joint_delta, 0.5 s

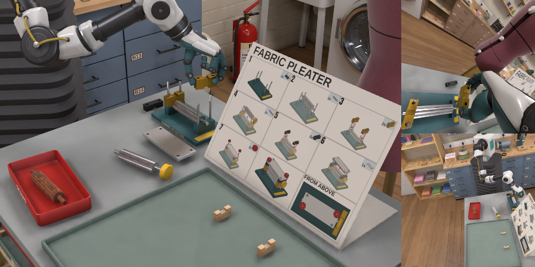R joints 19 31 99 29 -79 -3, 522 -398 147, 1 -9 -100, 99 11 1, 45, tips 14 16 124, 24 82 126, 6 70 124, -10 43 56, -22 42 51. Torso joints 457. Base. Camera 434 -1702 786, 5 85 -52, 100 -6 0

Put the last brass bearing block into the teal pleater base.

R500609444726546322485t502512499i499490499m500499499r500500501l501500501 B500500500
